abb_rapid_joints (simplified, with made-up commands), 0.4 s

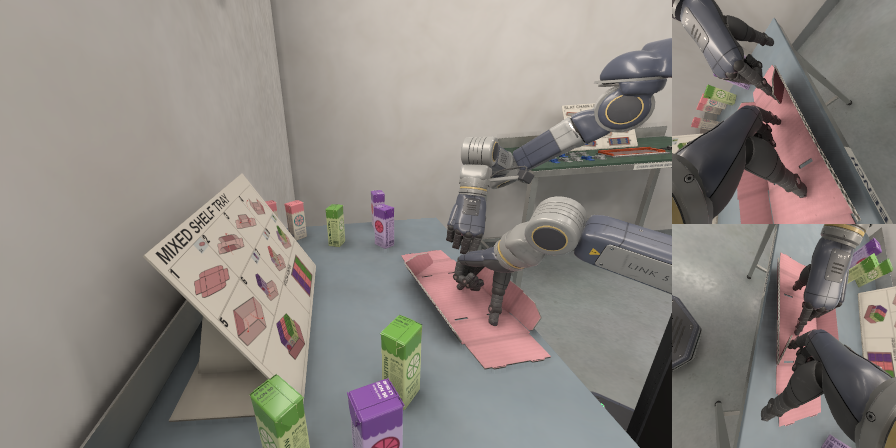R joints 36 56 -72 96 59 -86 -19, 467 -99 926, -2 -27 -96, 40 88 -26, 72, tips 15 -12 123, 14 106 123, 6 44 75, -10 40 66, -21 39 60. L joints 37 48 -72 89 63 -66 -48, 510 49 893, 25 3 -97, -14 99 0, 72, tips 15 13 123, 15 -106 124, 6 -43 74, -10 -40 67, -21 -39 60. Torso joints 603. Base. Camera 774 585 1293, 1 -93 -37, -100 2 -7
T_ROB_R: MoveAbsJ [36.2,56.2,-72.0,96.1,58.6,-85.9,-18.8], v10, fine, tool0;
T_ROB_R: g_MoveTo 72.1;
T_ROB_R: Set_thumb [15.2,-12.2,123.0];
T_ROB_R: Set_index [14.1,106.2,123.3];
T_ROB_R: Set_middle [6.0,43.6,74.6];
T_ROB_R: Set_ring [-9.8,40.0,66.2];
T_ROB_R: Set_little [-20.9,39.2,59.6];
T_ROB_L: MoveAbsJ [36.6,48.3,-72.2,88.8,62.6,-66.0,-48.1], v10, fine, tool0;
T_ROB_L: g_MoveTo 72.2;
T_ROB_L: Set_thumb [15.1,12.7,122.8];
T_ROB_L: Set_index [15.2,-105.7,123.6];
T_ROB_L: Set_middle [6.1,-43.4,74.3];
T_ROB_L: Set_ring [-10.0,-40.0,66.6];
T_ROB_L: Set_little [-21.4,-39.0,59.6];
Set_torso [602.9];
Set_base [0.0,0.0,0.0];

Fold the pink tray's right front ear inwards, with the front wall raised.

T_ROB_R: MoveAbsJ [36.1,57.4,-70.9,95.3,59.2,-86.5,-19.9], v30, fine, tool0;
T_ROB_R: g_MoveTo 72.7;
T_ROB_R: Set_index [15.7,107.4,123.1];
T_ROB_R: Set_middle [6.1,43.6,74.7];
T_ROB_R: Set_ring [-9.9,40.1,65.7];
T_ROB_R: Set_little [-20.8,39.4,59.0];
T_ROB_L: MoveAbsJ [36.0,48.3,-72.7,87.3,62.2,-66.2,-48.6], v20, fine, tool0;
T_ROB_L: g_MoveTo 57.2;
T_ROB_L: Set_thumb [17.1,3.7,125.8];
T_ROB_L: Set_index [18.2,-91.2,127.5];
T_ROB_L: Set_middle [6.1,-43.7,74.4];
T_ROB_L: Set_ring [-10.1,-40.3,66.5];
T_ROB_L: Set_little [-21.0,-39.1,59.9];
Set_base [0.0,-0.1,0.0];
